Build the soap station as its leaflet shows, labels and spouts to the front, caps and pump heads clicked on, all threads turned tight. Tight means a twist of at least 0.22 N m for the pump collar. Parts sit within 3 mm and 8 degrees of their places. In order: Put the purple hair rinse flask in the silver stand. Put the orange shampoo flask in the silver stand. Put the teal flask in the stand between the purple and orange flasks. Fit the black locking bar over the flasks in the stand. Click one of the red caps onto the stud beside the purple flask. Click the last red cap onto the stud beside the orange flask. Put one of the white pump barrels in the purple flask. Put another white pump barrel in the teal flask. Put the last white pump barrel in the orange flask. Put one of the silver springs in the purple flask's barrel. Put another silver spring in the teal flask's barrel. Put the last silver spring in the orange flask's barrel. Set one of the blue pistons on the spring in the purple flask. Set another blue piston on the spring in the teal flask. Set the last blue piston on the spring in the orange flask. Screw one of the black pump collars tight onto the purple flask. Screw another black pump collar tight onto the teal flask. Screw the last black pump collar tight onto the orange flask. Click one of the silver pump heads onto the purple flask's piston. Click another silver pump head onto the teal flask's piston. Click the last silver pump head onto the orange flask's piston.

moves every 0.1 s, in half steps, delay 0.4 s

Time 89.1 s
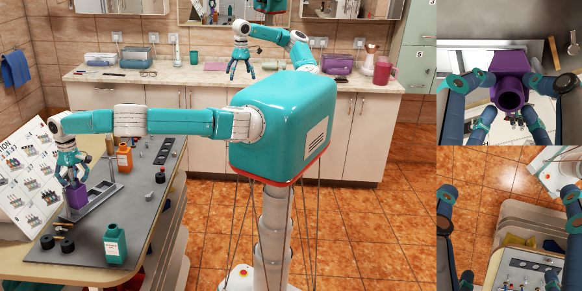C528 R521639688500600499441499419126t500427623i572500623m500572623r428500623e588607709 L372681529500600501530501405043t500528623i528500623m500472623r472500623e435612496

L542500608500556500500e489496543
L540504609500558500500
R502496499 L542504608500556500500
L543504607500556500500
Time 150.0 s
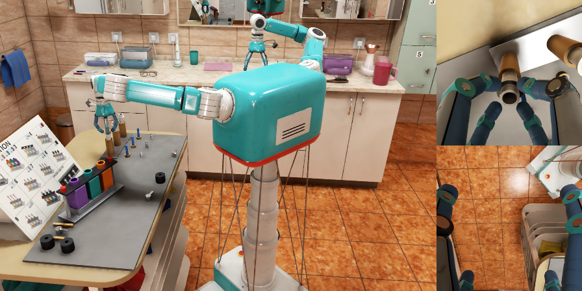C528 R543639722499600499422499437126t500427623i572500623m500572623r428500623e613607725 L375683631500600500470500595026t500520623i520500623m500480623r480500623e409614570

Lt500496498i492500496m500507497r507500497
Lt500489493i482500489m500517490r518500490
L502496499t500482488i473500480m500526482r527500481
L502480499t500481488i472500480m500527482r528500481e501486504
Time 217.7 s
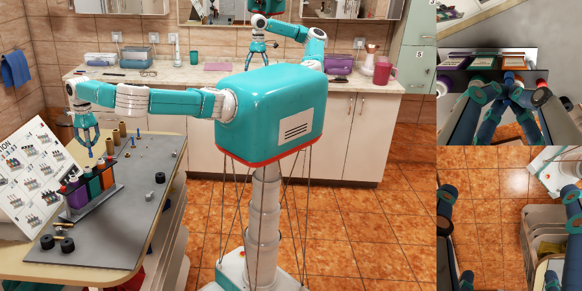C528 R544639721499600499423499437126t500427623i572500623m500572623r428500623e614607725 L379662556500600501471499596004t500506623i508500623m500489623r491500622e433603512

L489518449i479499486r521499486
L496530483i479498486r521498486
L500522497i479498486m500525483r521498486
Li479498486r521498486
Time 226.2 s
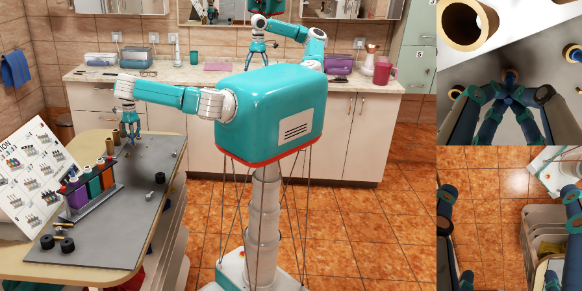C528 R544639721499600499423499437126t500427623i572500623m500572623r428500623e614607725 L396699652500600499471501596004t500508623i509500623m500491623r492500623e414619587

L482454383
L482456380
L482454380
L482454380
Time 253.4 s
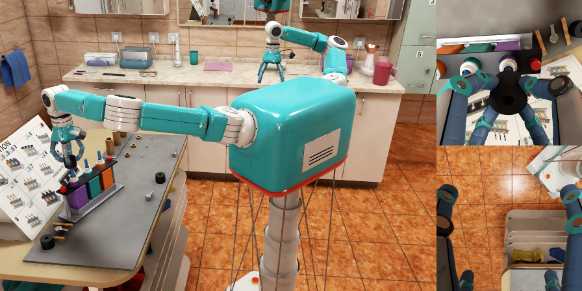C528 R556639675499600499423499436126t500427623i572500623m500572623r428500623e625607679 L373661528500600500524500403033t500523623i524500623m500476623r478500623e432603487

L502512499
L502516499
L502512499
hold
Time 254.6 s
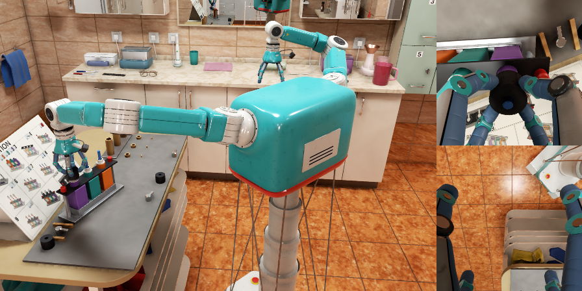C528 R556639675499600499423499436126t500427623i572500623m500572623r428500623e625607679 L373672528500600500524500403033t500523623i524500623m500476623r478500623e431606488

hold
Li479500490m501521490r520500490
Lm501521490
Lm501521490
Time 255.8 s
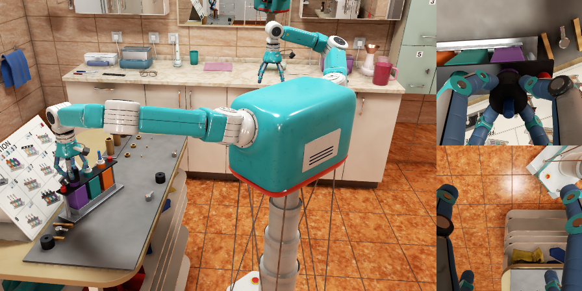C528 R556639675499600499423499436126t500427623i572500623m500572623r428500623e625607679 L373674528500600500524500403033t500523623i524500623m500477623r478500623e431606488

Lm502521490
Lm502521490
Lm502521490
L499500498m502521490
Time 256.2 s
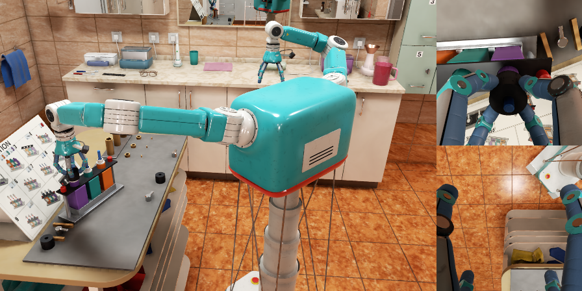C528 R556639675499600499423499436126t500427623i572500623m500572623r428500623e625607679 L373673528500600500524500403033t500523623i524500623m500477623r478500623e431606488

Lm502521490
L500502500m502521490
L501506502m502521490
L502512499m502521490
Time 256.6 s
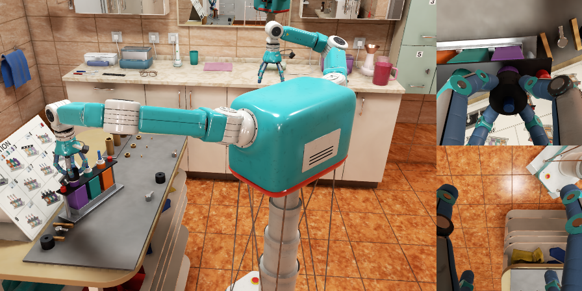C528 R555639675499600499423499436126t500427623i572500623m500572623r428500623e625607679 L373673528500600500524500403033t500523623i524500623m500477623r478500623e431606488

L502512499m502521490
Lm502521490
Lm502521490
Lm502521490
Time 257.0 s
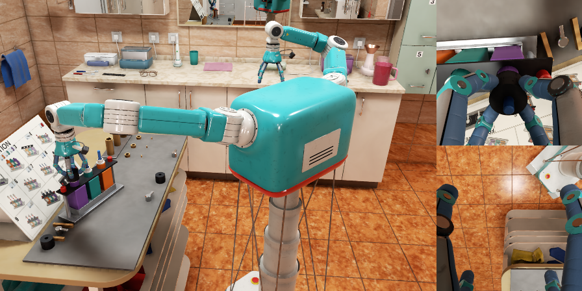C528 R555639675499600499423499436126t500427623i572500623m500572623r428500623e625607679 L372674528500600500524500403033t500523623i524500623m500477623r478500623e430606488

Lm502521490
Lt500483492i476500488m502523489r522500489
L502502499m502524489r523500489
L502504499500522500500i476500487m502524488
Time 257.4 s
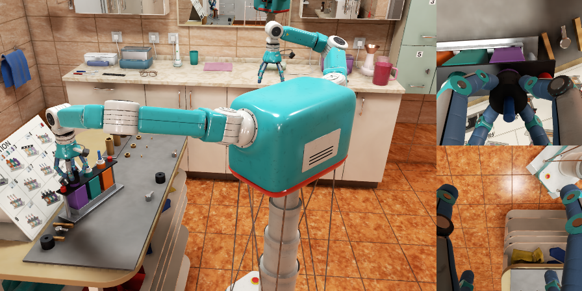C528 R555639675499600499423499436126t500427623i572500623m500572623r428500623e625607679 L372676528500600500524500403033t500523623i524500623m500477623r478500623e430607488

L502502499500566500500m502524488
L502500499500600500500m502524488
L502500499499612498500m502524488
L502500499499612498500m502524488e498498504
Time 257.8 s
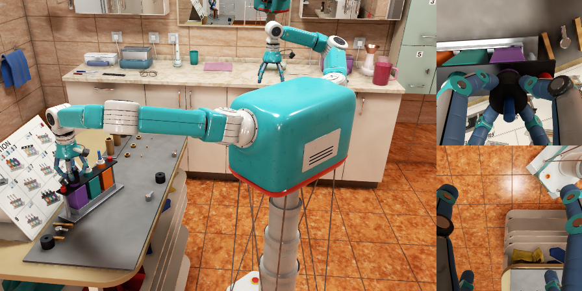C528 R555639675499600499423499436126t500427623i572500623m500572623r428500623e625607679 L372676528500600500524500403033t500523623i524500623m500477623r478500623e430607488

L502500499500614500500m502524488
L502500499500614500500m502524488
L502500499499612498500i476501488m502524488
L502500499499612498500m502524488r524501488
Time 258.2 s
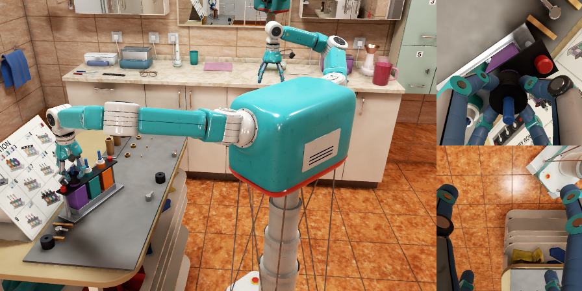C528 R555639675499600499423499436126t500427623i572500623m500572623r428500623e625607679 L372676529500600500461500408033t500523623i524500622m500477623r478500623e430608488

L502500499500612497500m502524488
L503500497500612497500m502524488
L503500497500614500500m502524488
L502500496500614500500m502524488e500498500
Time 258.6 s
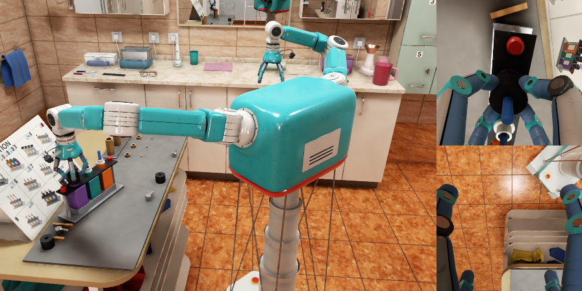C528 R556639675499600499423499436126t500427623i572500623m500572623r428500623e626607679 L373676529500600500405500469033t500523623i524500622m500477623r478500623e430608488

L502500496499614498500m502524488
L502502499499614498500m502524488
L500502497500612497500m502524488
L502500496500612497500m502524488
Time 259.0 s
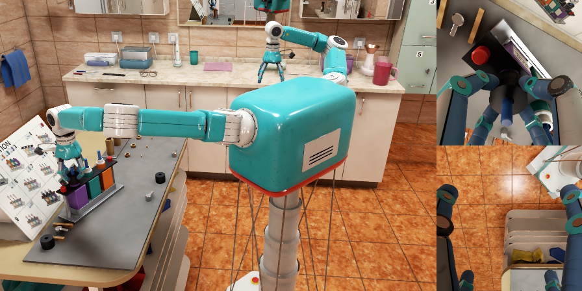C528 R555639675499600499423499436126t500427623i572500623m500572623r428500623e626607679 L373676529500600500414500551033t500523623i524500622m500477623r478500623e430609487

L502500496500614500500m502524488
L500502497500614500500m502524488
L500502497499612498500m502524488e500500503
L500502497499612498500m502524488
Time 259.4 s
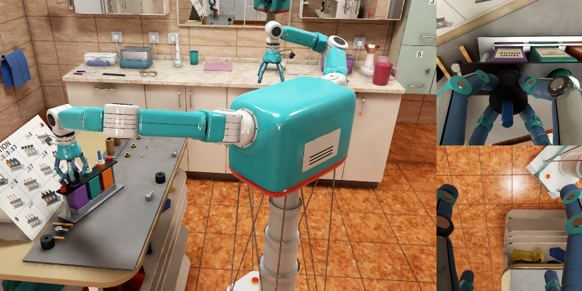C528 R556639675499600499423499436126t500427623i572500623m500572623r428500623e625607679 L373677529500600500482500598033t500523623i524500622m500477623r478500623e430609488

L500500497500614500500i476501488m502524488
L499502496500614500500m502524488
L500502497499612498500m502524488
L500500497499594498500t500490496i486500495m501514495r514500495
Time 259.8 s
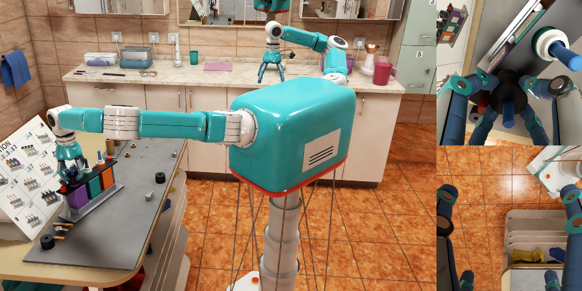C528 R556639675499600499423499436126t500427623i572500623m500572623r428500623e625607679 L373677528500600500562500579033t500522623i524500622m500477623r478500623e430609487

L499500498500548500500t500499500i498500500m500502500r501500500
Lt500501500i501500500m500499500r499500500
L502500499t500503500i502500500m500498500r498500500
Lt500504499i503500499m500497499r497500499
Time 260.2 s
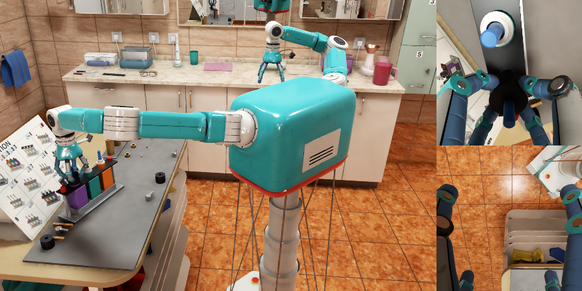C528 R556639675499600499423499436126t500427623i572500623m500572623r428500623e625607679 L373677528500600500600500505033t500522623i524500622m500477623r478500623e430610487

Li503500500m500497500r497500500
Li503500500m500497500r497500500
Lt500501500i501500500m500498500r497500500
Lt500501501
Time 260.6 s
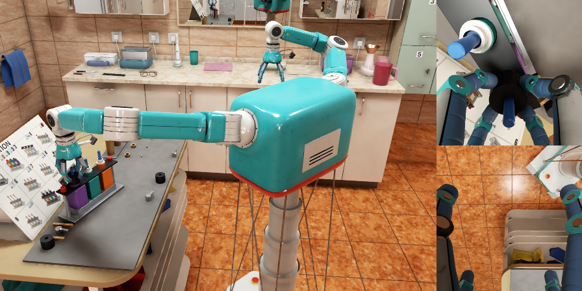C528 R556639675499600499423499436126t500427623i572500623m500572623r428500623e625607679 L373677528500600500599500484037t500525623i526500623m500474623r476500623e430610487

Lr498500500
L500494500500492500500
L502490499500472500500t500501500i501500500
L502488499500446500500e501492502
L502490499500416500500e501488504
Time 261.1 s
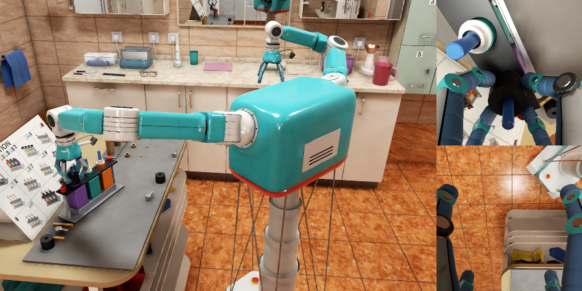C528 R555639675499600499423499436126t500427623i572500623m500572623r428500623e625607679 L373677528500600500599500484043t500528623i529500623m500471623r472500623e430610487

L500492500500394500500
L500494500498386501500
L502496499500386503500
L502498499501386502500
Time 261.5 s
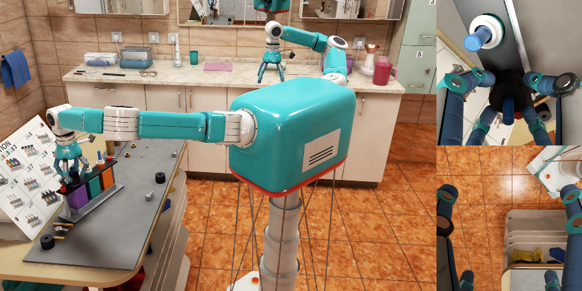C528 R555639675499600499423499436126t500427623i572500623m500572623r428500623e625607679 L373676528500600500600500506045t500529623i529500623m500471623r471500623e430610487

L500498497501384502500
L502498499500386500500
L502496499500386500500
L502496499498386501500
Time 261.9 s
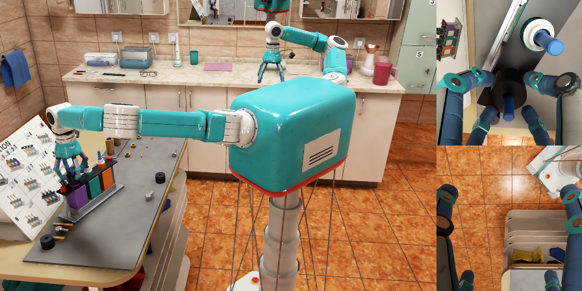C528 R555639675499600499423499436126t500427623i572500623m500572623r428500623e625607679 L373675529500600500564500577045t500529623i529500623m500471623r471500623e430609487

L500498497498386501500e501492504
L500498500501386502500
L500496500501386502500
L502498499498386501500
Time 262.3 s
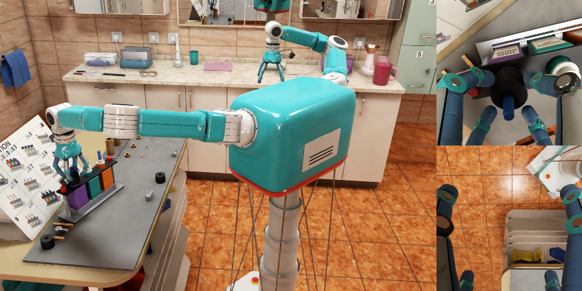C528 R555639675499600499423499436126t500427623i572500623m500572623r428500623e625607679 L373675528500600500482500598045t500529623i529500623m500471623r471500623e430609487

L500498497498384501500
L502496499501384502500
L502496499501386502500
L502498499500386500500
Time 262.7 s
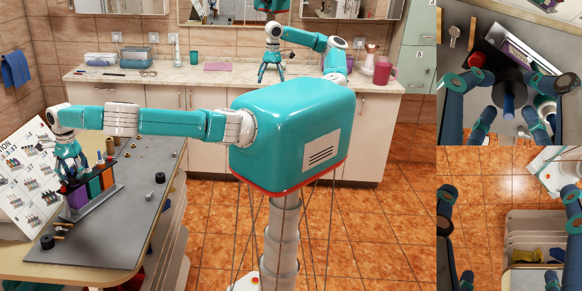C528 R555639675499600499423499436126t500427623i572500623m500572623r428500623e625607679 L373675529500600500414500551045t500529623i529500623m500471623r471500623e430608488

L500498500500386500500e499494506
L500498500500386500500
L500496500498386501500
L502498499498386501500
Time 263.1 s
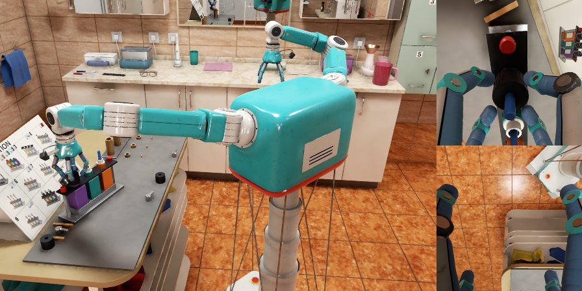C528 R555639675499600499423499436126t500427623i572500623m500572623r428500623e625607679 L373675528500600500406500467045t500529623i529500623m500471623r471500623e430608487

L502500499501384502500
L500502497501384502500
L500506497500398500500t500495500i496500500m500505500r505500500
L502506499500426500500
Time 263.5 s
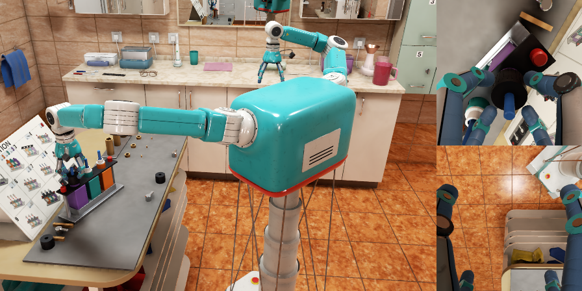C528 R555639675499600499423499436126t500427623i572500623m500572623r428500623e625607679 L373675528500600500463500407045t500529623i529500623m500471623r471500623e430607488

L502504499500454500500t500495500r505500500
Lt500495500i496500500m500505500r505500500
L502498499500496500500t500495500i496500501m500499500r505500500
Lt500500499i499500501m500499500r500500499
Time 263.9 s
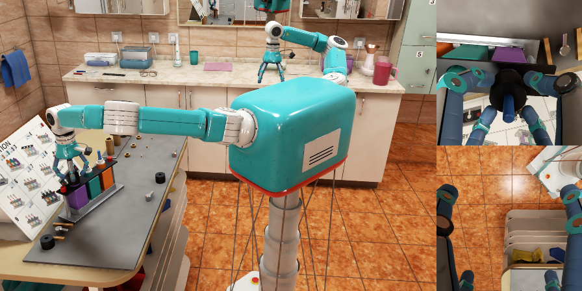C528 R556639675499600499423499436126t500427623i572500623m500572623r428500623e625607679 L372676528500600500544500410044t500529623i529500623m500472623r471500623e430607488

Lt500494497i492500497m500510496r509500496
Lt500488494i483500492m500521491r518500491
Lt500482492i476500487m500527487r525500487
L502498499500522500500i477500488m500524488e501496502
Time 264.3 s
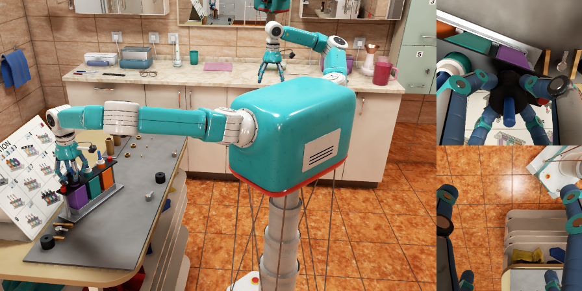C528 R556639675499600499423499436126t500427623i572500623m500572623r428500623e625607679 L373677528500600500562500421037t500523624i525500624m500474623r476500624e430607489

L502498499500564500500i478500489r524500488
L502498499500598500500
L502498499500610500500
L502498499502612499500
L502498499500612497500
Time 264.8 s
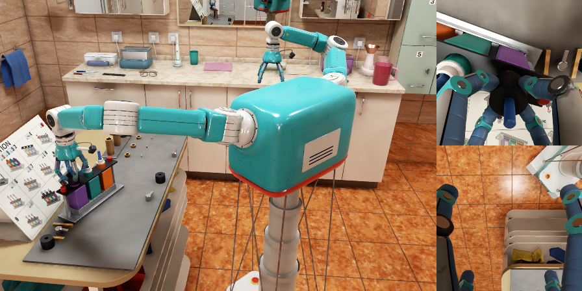C528 R555639675499600499423499436126t500427623i572500623m500572623r428500623e625607679 L373677528500600500556500417033t500522623i523500622m500476622r477500622e430607489

L502498499499614498500e500498503
L502498499500612500500
L502498499500612500500
L502498499500612500500
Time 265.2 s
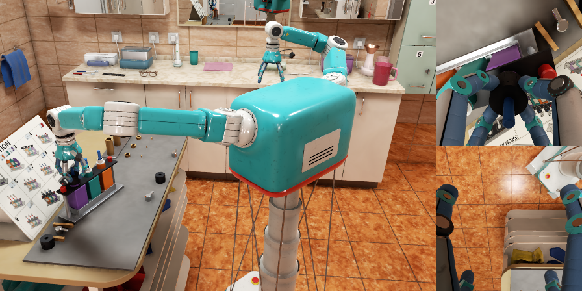C528 R555639675499600499423499436126t500427623i572500623m500572623r428500623e625607679 L373677528500600500483500402033t500522623i523500622m500476622r477500622e430608488

L502498499499612498500
L502498499499612498500
L502500499500612497500
L500498497500612497500e500498503
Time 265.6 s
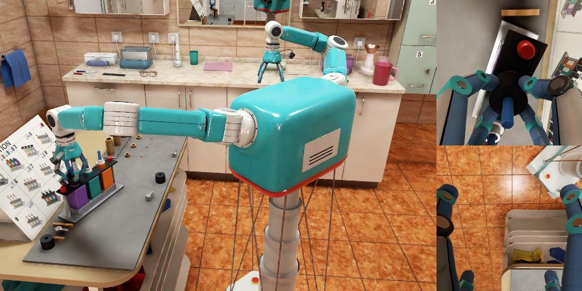C528 R555639675499600499423499436126t500427623i572500623m500572623r428500623e625607679 L373677528500600500415500447033t500522623i523500622m500476622r477500622e430608488

L502498496500612500500
L502500499500610500500
L502500499499612498500
L502500499499612498500
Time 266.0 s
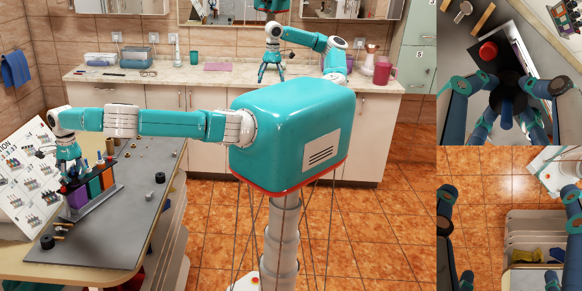C528 R555639675499600499423499436126t500427623i572500623m500572623r428500623e625607679 L372677529500600500404500529033t500522623i523500622m500476622r477500622e430609488

L500498497499612498500
L502498496500612500500
L500500497502612499500
L500500497499610498500i477500488r523500489e500500503
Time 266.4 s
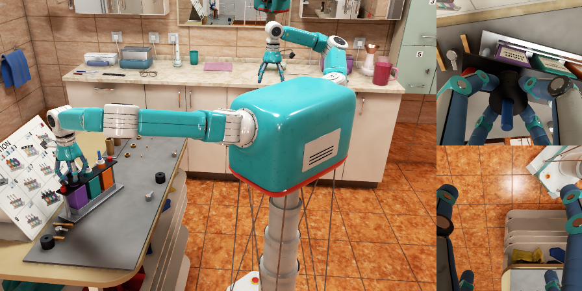C528 R556639675499600499423499436126t500427623i572500623m500572623r428500623e625607679 L373677529500600500458500591033t500522623i523500622m500476622r477500622e430609488

L502500499499612498500
L502500499500612500500
L500500497500612500500
L500498497500614500500
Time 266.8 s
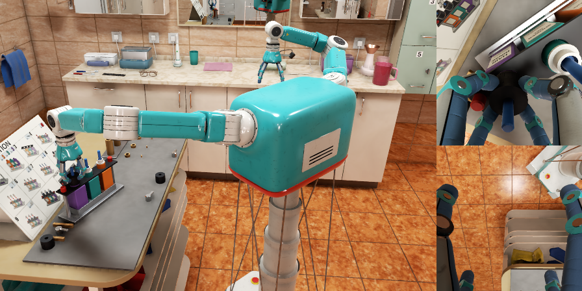C528 R556639675499600499423499436126t500427623i572500623m500572623r428500623e626607679 L373677528500600500539500592033t500522623i523500622m500476622r477500622e430610487

L500498500499590498500t500491496i487500495m500514495r513500495
L500498500499546498500t500499500i499500500m500501500r501500500
L502498499500514500500t500501500i501500500m500499500r499500500
Lt500503500i502500500m500498500r498500500
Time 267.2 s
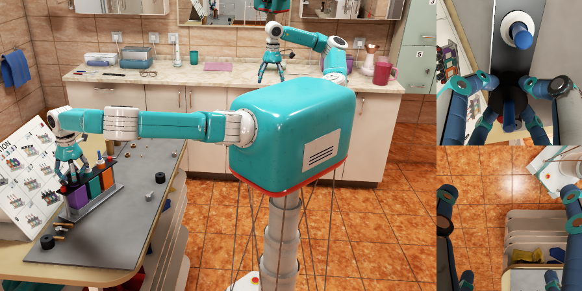C528 R556639675499600499423499436126t500427623i572500623m500572623r428500623e625607679 L373678528500600500595500532033t500522623i523500622m500476622r477500622e430610487

Lt500504500i503500500m500497500r497500500
hold
Lt500502500i502500500
Lr498500500
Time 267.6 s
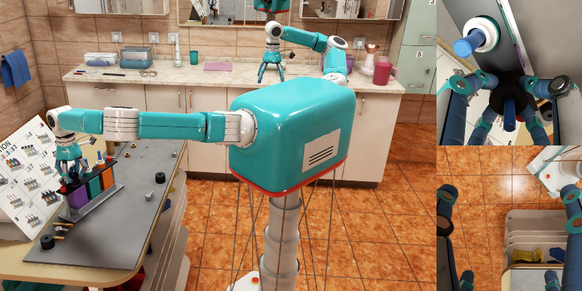C528 R555639675499600499423499436126t500427623i572500623m500572623r428500623e625607679 L373677528500600500600500491035t500523623i525500623m500475623r476500623e430611487

Lt500501500
Li501500500r498500500
L500494500500492500500t500501500m500499500
L500490500500472500500t500501500
L500488500500446500500e501490504
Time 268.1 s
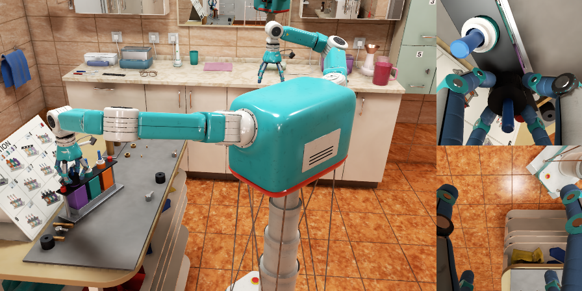C528 R555639675499600499423499436126t500427623i572500623m500572623r428500623e625607679 L373678528500600500600500491042t500527623i528500623m500472623r473500623e430611487

L502490499501420502500
L502492499501400502500
L500496497500394500500
L500496497500392500500
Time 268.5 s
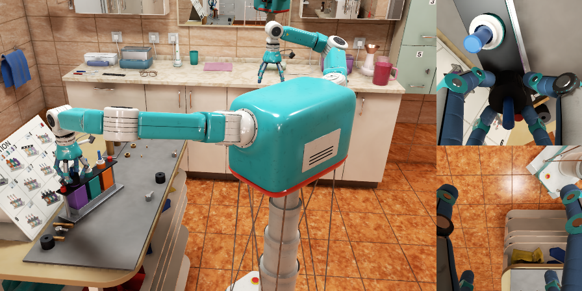C528 R555639675499600499423499436126t500427623i572500623m500572623r428500623e625607679 L373677528500600500600500506044t500529623i529500623m500471623r471500623e430611487

L502496499498392501500
L502498499498392501500
L500498500501390502500
L500498500501390502500e500494503
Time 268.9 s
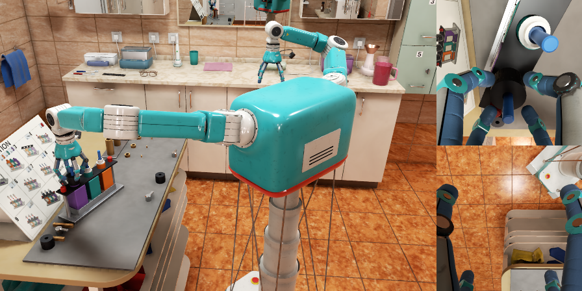C528 R555639675499600499423499436126t500427623i572500623m500572623r428500623e625607679 L373676528500600500570500572045t500529623i529500623m500471623r471500623e430609487

L502496499500394500500
L502496499498392501500
L502498499498392501500
L502500499501392502500
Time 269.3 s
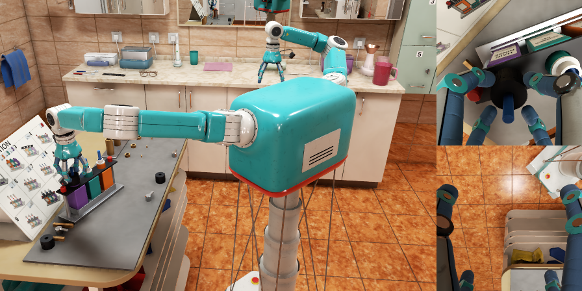C528 R555639675499600499423499436126t500427623i572500623m500572623r428500623e625607679 L372676528500600500495500600045t500529623i529500623m500471623r471500623e430609487

L502504499501392502500
L502506499500404500500t500495500i496500500m500505500r505500500
L502506499500428500500
L499504498500456500500t500495500i496500500m500505500r505500500
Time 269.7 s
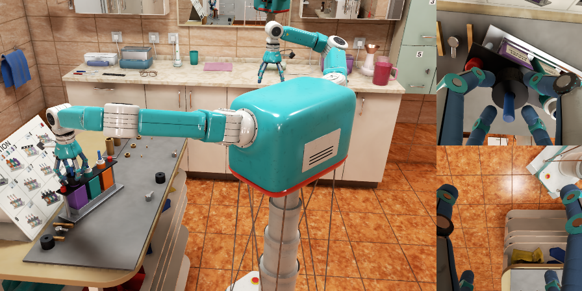C528 R555639675499600499423499436126t500427623i572500623m500572623r428500623e625607679 L373676528500600500424500565045t500529623i529500623m500471623r471500623e430608488

L500502497500480500500t500499500i496500500m500505500r505500500
L502500499500514500500t500501500i496500500m500501500r501500500e501496502
L502498499500560500500t500497499i497500499m500504499r504500499
L502498499500594500500t500489496i488500495m500513494r514500494
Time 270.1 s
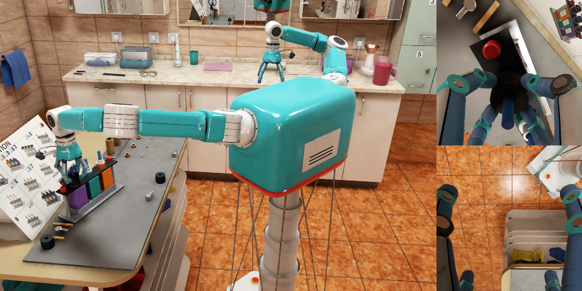C528 R555639675499600499423499436126t500427623i572500623m500572623r428500623e625607679 L373677528500600500400500508037t500525623i526500623m500474623r475500623e430609488

L502500499500604500500t500483493i479500490m500522489r523500489
L502498499500602500500t500482492i477500488m500524487r525500487
L502498499499606498500m500524488r524500488
L500498497499606498500e500498503
